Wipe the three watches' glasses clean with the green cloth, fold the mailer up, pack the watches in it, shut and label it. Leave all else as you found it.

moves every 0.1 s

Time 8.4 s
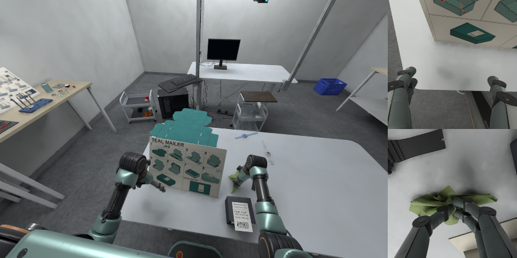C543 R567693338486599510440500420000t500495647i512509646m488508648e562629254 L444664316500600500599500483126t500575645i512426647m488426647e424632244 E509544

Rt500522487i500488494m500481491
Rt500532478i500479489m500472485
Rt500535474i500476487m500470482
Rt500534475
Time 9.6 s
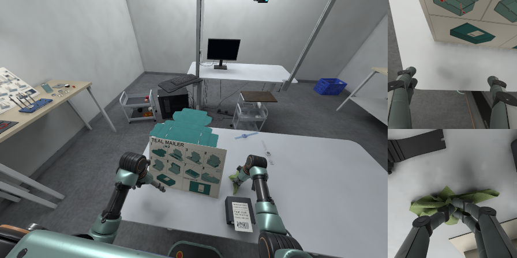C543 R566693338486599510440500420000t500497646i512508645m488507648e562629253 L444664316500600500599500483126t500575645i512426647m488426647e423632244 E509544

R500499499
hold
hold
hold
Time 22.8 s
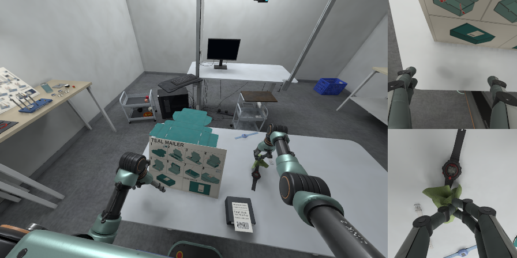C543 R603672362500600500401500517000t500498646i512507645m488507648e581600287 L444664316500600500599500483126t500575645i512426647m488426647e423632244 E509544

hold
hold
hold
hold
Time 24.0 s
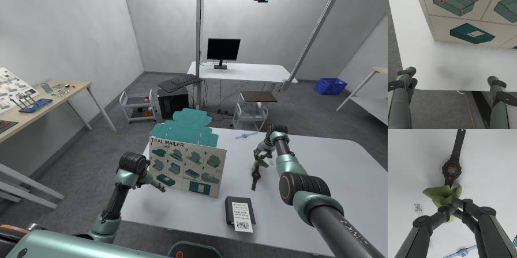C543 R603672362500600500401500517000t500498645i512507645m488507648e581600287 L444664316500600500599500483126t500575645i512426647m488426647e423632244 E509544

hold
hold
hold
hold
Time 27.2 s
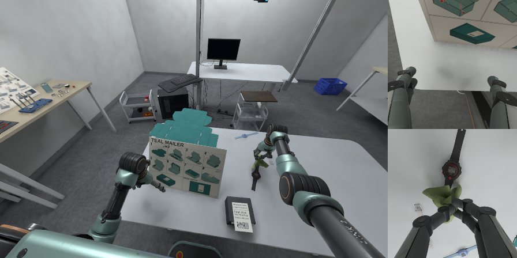C543 R603672362500600500401500517000t500498645i512507645m488507648e581600287 L444664316500600500599500483126t500575645i512426647m488426647e423632244 E509544

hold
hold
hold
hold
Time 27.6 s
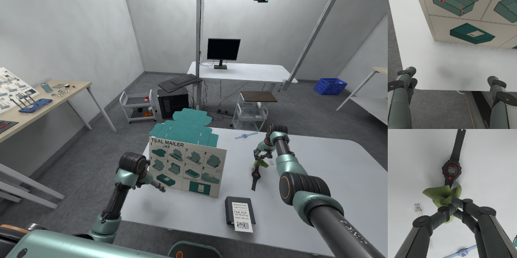C543 R603672362500600500401500517000t500498645i512507645m488507648e581600287 L444664316500600500599500483126t500575645i512426647m488426647e423632244 E509544

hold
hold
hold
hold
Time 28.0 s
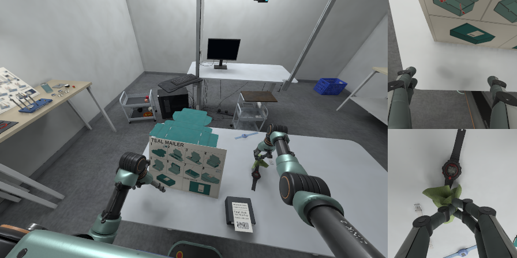C543 R603672362500600500401500517000t500498645i512507645m488507648e581600287 L444664316500600500599500483126t500575645i512426647m488426647e423632244 E509544

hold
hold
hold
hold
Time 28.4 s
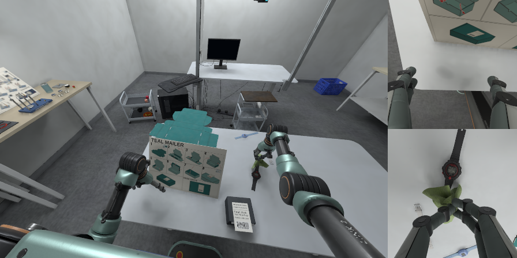C543 R603672362500600500401500517000t500498645i512507645m488507648e581600287 L444664316500600500599500483126t500575645i512426647m488426647e423632244 E509544

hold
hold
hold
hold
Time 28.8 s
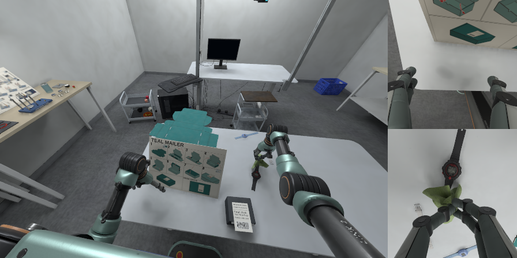C543 R603672362500600500401500517000t500498645i512507645m488507648e581600287 L444664316500600500599500483126t500575645i512426647m488426647e423632244 E509544

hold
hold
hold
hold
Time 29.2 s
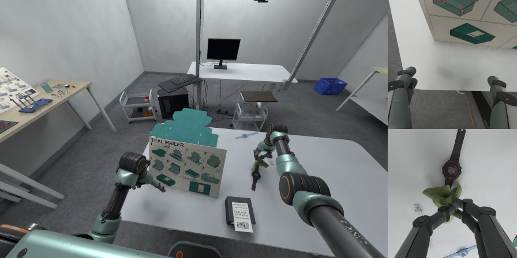C543 R603672362500600500401500517000t500498645i512507645m488507648e581600287 L444664316500600500599500483126t500575645i512426647m488426647e423632244 E509544

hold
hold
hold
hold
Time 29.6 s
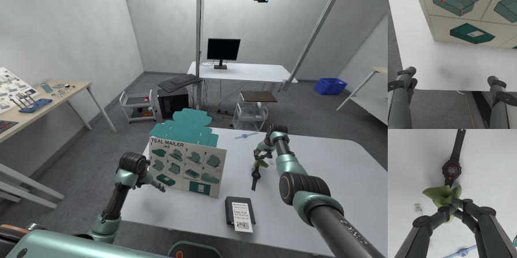C543 R603672362500600500401500517000t500498645i512507645m488507648e581600287 L444664316500600500599500483126t500575645i512426647m488426647e423632244 E509544

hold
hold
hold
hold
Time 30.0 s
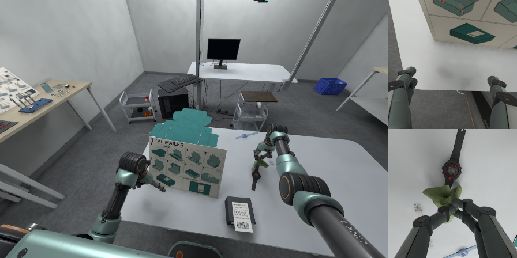C543 R603672362500600500401500517000t500498645i512507645m488507648e581600287 L444664316500600500599500483126t500575645i512426647m488426647e423632244 E509544

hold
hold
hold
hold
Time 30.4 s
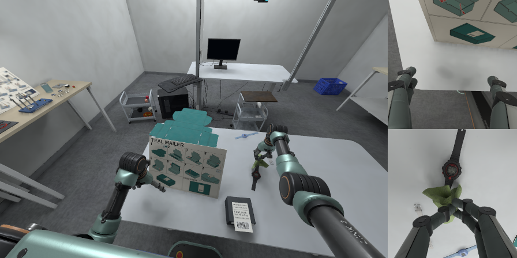C543 R603672362500600500401500517000t500498645i512507645m488507648e581600287 L444664316500600500599500483126t500575645i512426647m488426647e423632244 E509544

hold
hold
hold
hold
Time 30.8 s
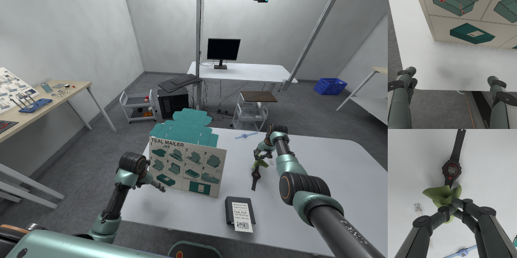C543 R603672362500600500401500517000t500498645i512507645m488507648e581600287 L444664316500600500599500483126t500575645i512426647m488426647e423632244 E509544

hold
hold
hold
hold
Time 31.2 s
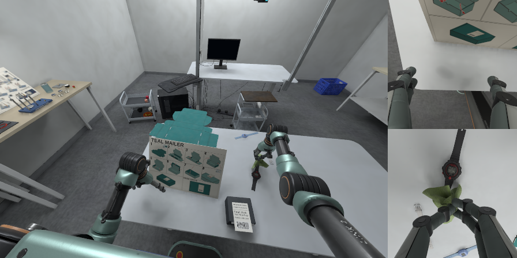C543 R603672362500600500401500517000t500498645i512507645m488507648e581600287 L444664316500600500599500483126t500575645i512426647m488426647e423632244 E509544

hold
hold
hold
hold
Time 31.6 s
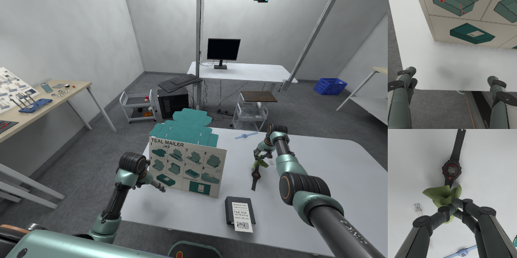C543 R603672362500600500401500517000t500498645i512507645m488507648e581600287 L444664316500600500599500483126t500575645i512426647m488426647e423632244 E509544

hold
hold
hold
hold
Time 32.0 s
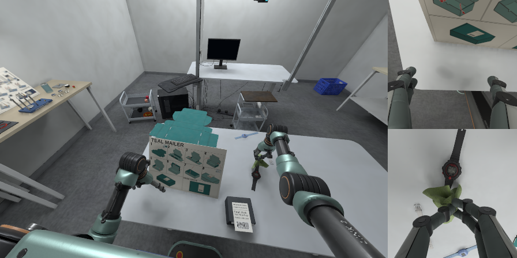C543 R603672362500600500401500517000t500498645i512507645m488507648e581600287 L444664316500600500599500483126t500575645i512426647m488426647e423632244 E509544

R500504487501500507500
R500510475502500514500
R501513467503500517500
R500512468503500517500
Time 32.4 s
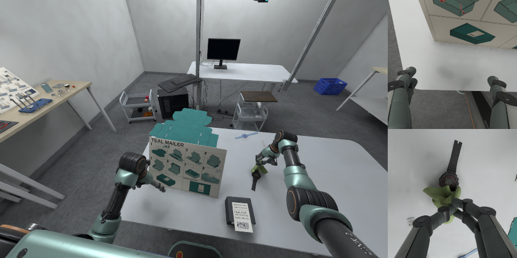C543 R602675355485599503403485517000t500498645i512507645m488507648e585607278 L444664316500600500599500483126t500575645i512426647m488426647e423632243 E509544

R499515471503500516500
R497517478502500514500
R495522486501500509500
R493523495
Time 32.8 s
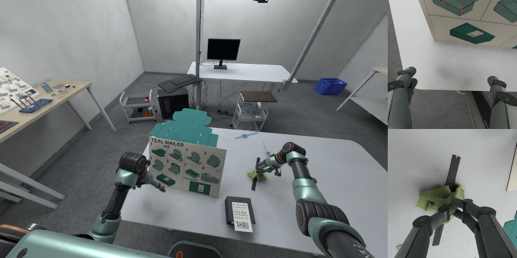C543 R600684346466594506407466516000t500498645i512507645m488507648e590612270 L444664316500600500599500483126t500575645i512426647m488426647e423632244 E509544

R493519499
R495513500
R497506499
hold
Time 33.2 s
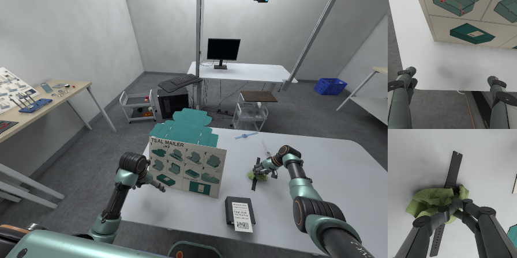C543 R599689346466594506407466516000t500498645i512507645m488507648e589611272 L444664316500600500599500483126t500575645i512426647m488426647e423632244 E509544

hold
hold
hold
hold
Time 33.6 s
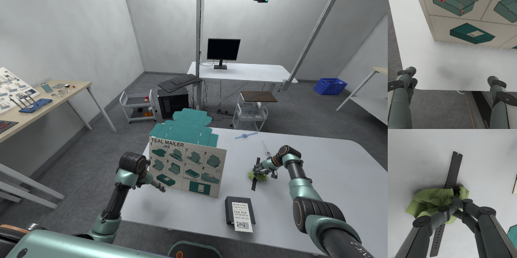C543 R599689346466594506407466516000t500498645i512507645m488507648e589611272 L444664316500600500599500483126t500575645i512426647m488426647e423632244 E509544

R499500499
R499500500
hold
hold
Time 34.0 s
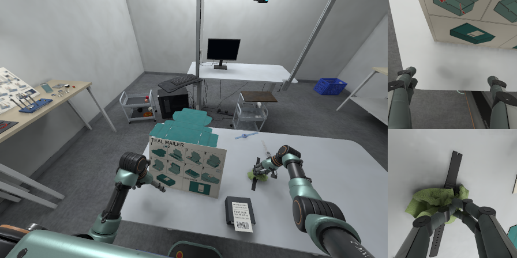C543 R599689346466594506407466516000t500498645i512507645m488507648e589611273 L444664316500600500599500483126t500575645i512426647m488426647e423632244 E509544

hold
R499500499
R499501499
hold
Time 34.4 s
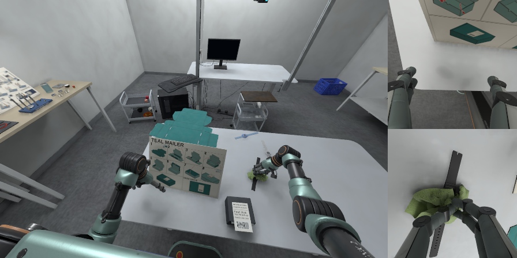C543 R599689346466594506407466516000t500498645i512507645m488507648e589611273 L444664316500600500599500483126t500575645i512426647m488426647e423632244 E509544

hold
R500501500
R500501501
R499501499
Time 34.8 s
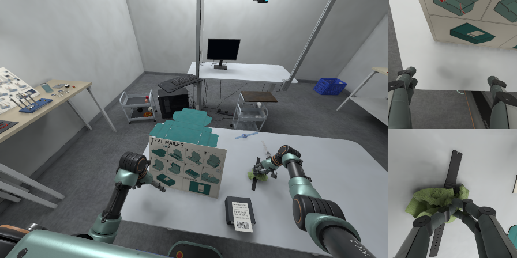C543 R599689347466594506407466516000t500498645i512507645m488507648e589610273 L444664316500600500599500483126t500575645i512426647m488426647e423632244 E509544

R499501495
R502501494
R505501494
R506501497
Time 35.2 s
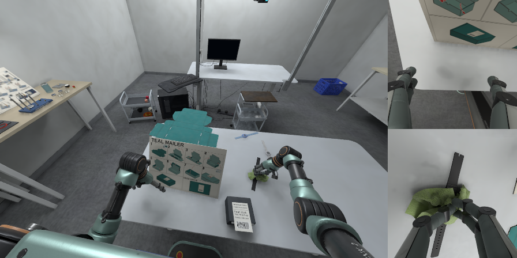C543 R600689345466594506407466516000t500498645i512507645m488507648e589612272 L444664316500600500599500483126t500575645i512426647m488426647e423632244 E509544

R506501501
R503500504
R500500506
R496501505
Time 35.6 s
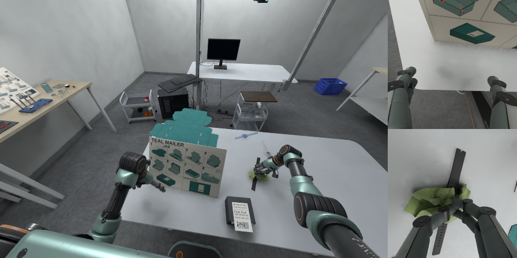C543 R601689347466594506407466516000t500498645i512507645m488507648e590609275 L444664316500600500599500483126t500575645i512426647m488426647e423632244 E509544

R493500502
R492501497
R494501493
R498501490
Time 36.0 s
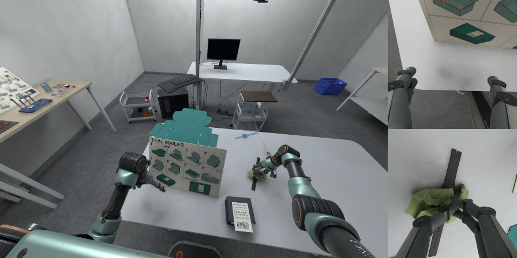C543 R598689346466594506407466516000t500498645i512507645m488507648e589610273 L444664316500600500599500483126t500575645i512426647m488426647e423632244 E509544

R502501490
R506501493
R508501498
R507501503
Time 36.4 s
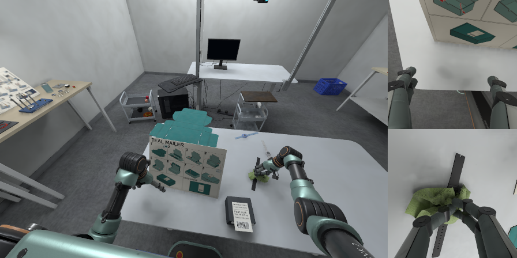C543 R600689345466594506407466516000t500498645i512507645m488507648e590612272 L444664316500600500599500483126t500575645i512426647m488426647e423632244 E509544

R504500506
R500500506
R495501505
R492500502
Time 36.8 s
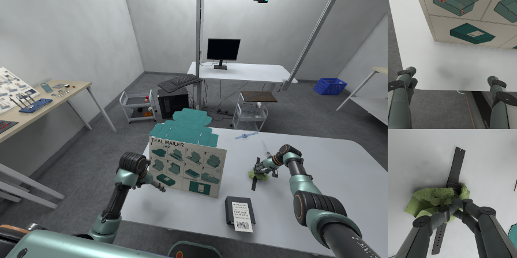C543 R601689347466594506407466516000t500498645i512507645m488507648e590608275 L444664316500600500599500483126t500575645i512426647m488426647e423632244 E509544

R492501497
R495501493
R498501491
R502501491
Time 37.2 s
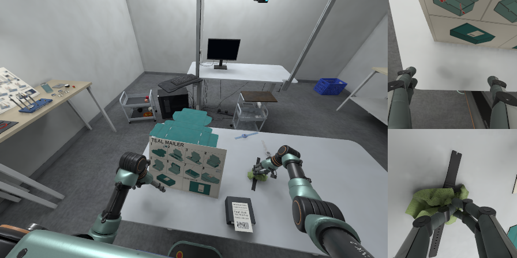C543 R599689346467594506407466516000t500498645i512507645m488507648e589611272 L444664316500600500599500483126t500575645i512426647m488426647e423632244 E509544

R506501493
R506501498
R504500502
R500500503
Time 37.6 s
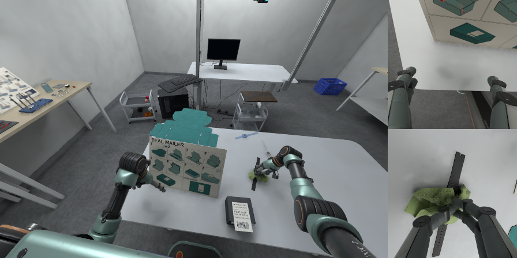C543 R600689346466594505407466516000t500498645i512507645m488507648e590611273 L444664316500600500599500483126t500575645i512426647m488426647e423632244 E509544

R498498502
R498484503
R499469505500500498500
R501467511499500493500
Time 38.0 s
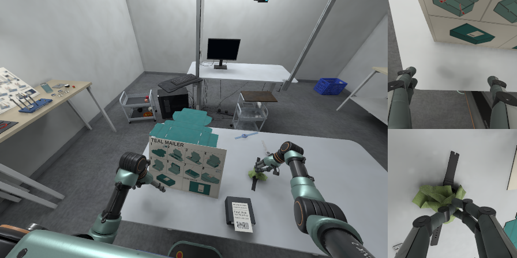C543 R600683347467594506407467516000t500498645i512507645m488507648e589611272 L444664316500600500599500483126t500575645i512426647m488426647e423632244 E509544

R502477517498500488500
R502482523498500485500
R502483525498500484500
R502484524497500484500
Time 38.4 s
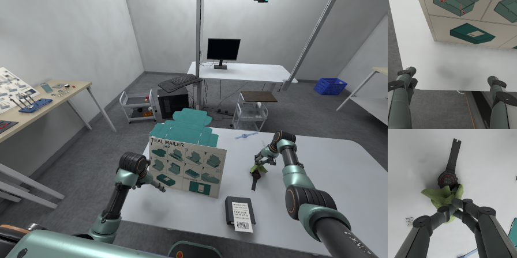C543 R602676355485599503403485517000t500498645i512507645m488507648e585607279 L444664316500600500599500483126t500575645i512426647m488426647e423632244 E509544

R502484523498500485500
R502489515499500490500
hold
hold
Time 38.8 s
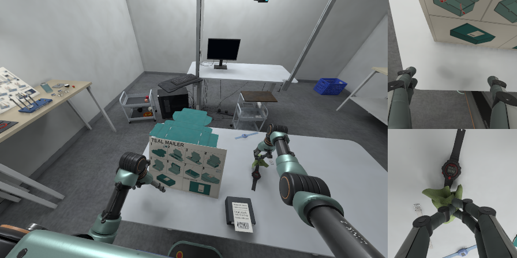C543 R603671362500600500401500517000t500498645i512507645m488507648e581600286 L444664316500600500599500483126t500575645i512426647m488426647e423632243 E509544

hold
hold
hold
hold
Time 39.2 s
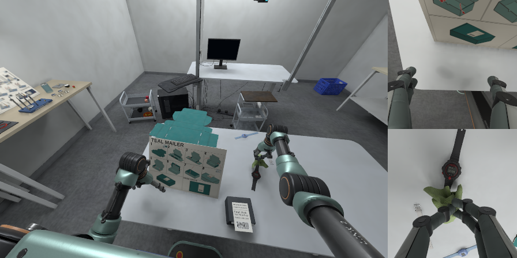C543 R603672362499600500401499517000t500498645i512507645m488507648e581600286 L444664316500600500599500483126t500575645i512426647m488426647e423632244 E509544

hold
hold
hold
hold
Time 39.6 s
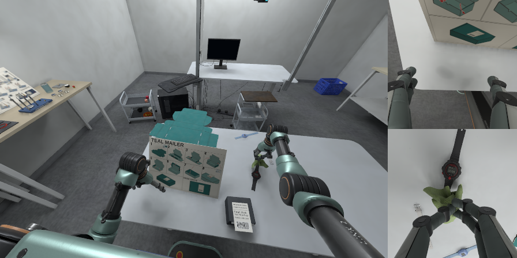C543 R603672362499600500401499517000t500498645i512507645m488507648e581600286 L444664316500600500599500483126t500575645i512426647m488426647e423632244 E509544

hold
hold
hold
hold
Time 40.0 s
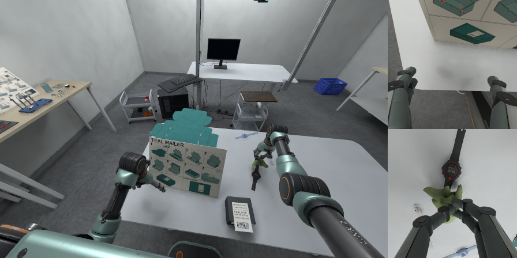C543 R603672362499600500401499517000t500498645i512507645m488507648e581600286 L444664316500600500599500483126t500575645i512426647m488426647e423632244 E509544

R497496490501500499500
R494494482503500499500
R492494476504500499500
R492493476504500499500
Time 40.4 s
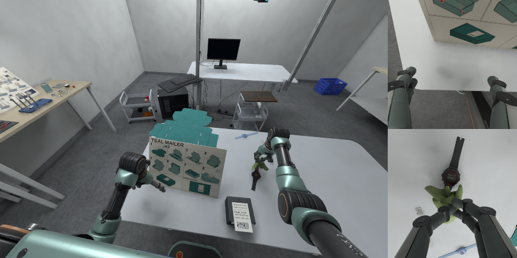C543 R601670356501600505401500517000t500498645i512507645m488507648e580611278 L444664316500600500599500483126t500575645i512426647m488426647e423632244 E509544

R491493475504500500500
R489491469505500500500
R487490463506500499500
R485488455508500499500
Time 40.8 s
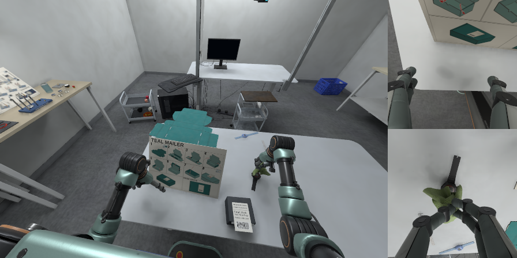C543 R596666343502599512401500517000t500498645i512507645m488507648e579622262 L444664316500600500599500483126t500575645i512426647m488426647e423632244 E509544

R483486450509500499500
R482485447509500499500
R481485446509500499500
R482486447509500499500
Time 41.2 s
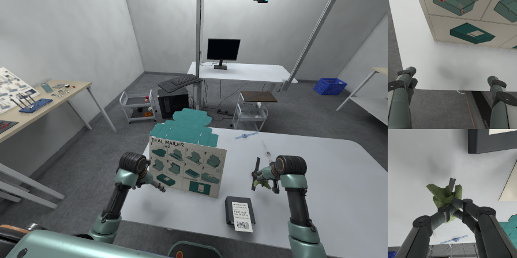C543 R589661325504597524401500517000t500498645i512507645m488507648e579631236 L444664316500600500599500483126t500575645i512426647m488426647e423632244 E509544

R482486447509500499500
R486488458507500499500
R492493478
R498498495501500500500
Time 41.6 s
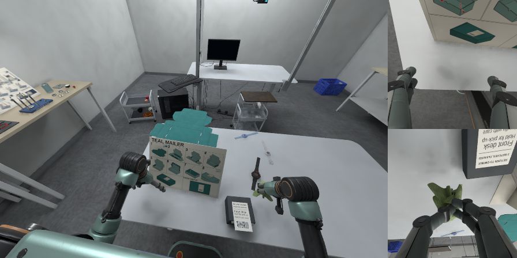C543 R584656309506594534401500517000t500498645i512507645m488507648e580631216 L444664317500600500599500483126t500575645i512426647m488426647e423632245 E509544

hold
R500500501
hold
hold
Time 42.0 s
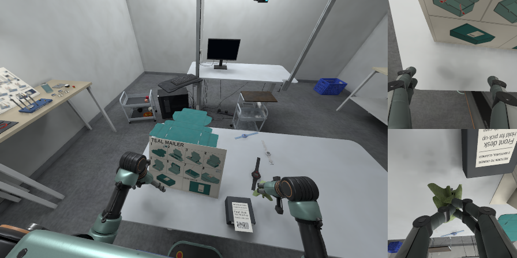C543 R583657309506594534401500517000t500498645i512507645m488507648e580631215 L444664316500600500599500483126t500575645i512426647m488426647e423632244 E509544

R500499498
hold
hold
hold
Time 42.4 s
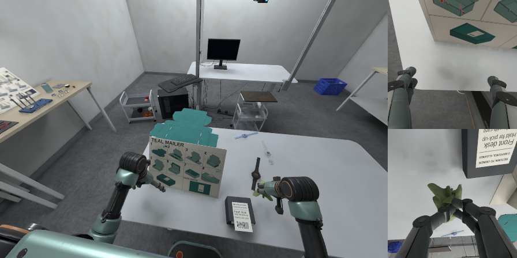C543 R584657309506594534401500517000t500498645i512507645m488507648e580631215 L444664316500600500599500483126t500575645i512426647m488426647e423632244 E509544

hold
hold
hold
B499497501
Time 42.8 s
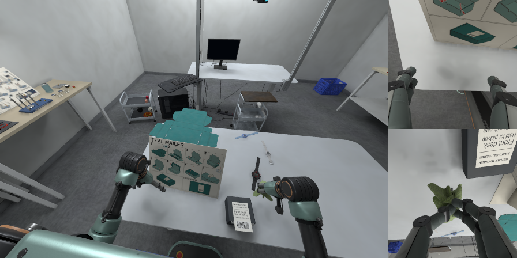C543 R584657309506594534401500517000t500498645i512507645m488507648e580631215 L444664316500600500599500483126t500575645i512426647m488426647e423632244 E509544

B497493502
B496489503
B495486504
B494483505
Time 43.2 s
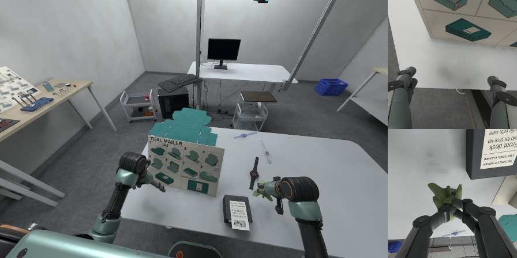C543 R584657309506594534401500517000t500498645i512507645m488507648e579631216 L444664316500600500599500483126t500575645i512426647m488426647e423632245 E509544

B493480505
B491476506
B490472507
B489469509
